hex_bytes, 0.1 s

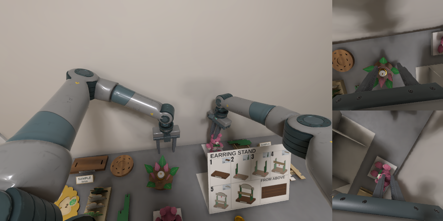R 298 605 551, 0 100 1, -47 0 88, 19. L 1 599 437, 0 100 0, 99 0 14, 69. Base. Camera 751, 0 60 80, 100 0 0

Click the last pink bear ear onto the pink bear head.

7FF8027D0800800800FF6800800800800800800758800800800
